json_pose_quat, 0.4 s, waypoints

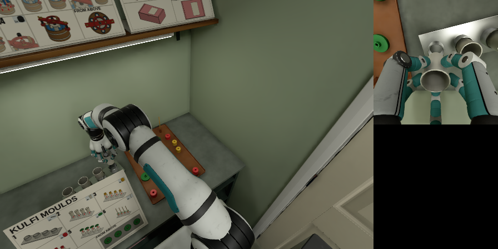R 721 153 138, 0 0 -100, 82 57 0, 39, tips 0 -28 147, 26 -9 146, 16 22 146, -16 22 146, -27 -9 146. Base. Camera 12 141 912, 59 -42 -69, -57 -82 0
{"arm": {"position": [0.721, 0.153, 0.138], "rotation": [0.001, 0.462, 0.887, -0.002], "gripper": 0.039, "thumb": [0.000, -0.028, 0.147], "index": [0.026, -0.009, 0.146], "middle": [0.016, 0.022, 0.146], "ring": [-0.016, 0.022, 0.146], "little": [-0.027, -0.009, 0.146]}, "base": [0.000, 0.000, 0.000]}

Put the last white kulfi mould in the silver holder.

{"arm": {"position": [0.720, 0.154, 0.126], "gripper": 0.025, "thumb": [0.000, -0.023, 0.145], "index": [0.022, -0.008, 0.144], "middle": [0.015, 0.019, 0.145], "ring": [-0.015, 0.019, 0.145], "little": [-0.022, -0.008, 0.145]}}
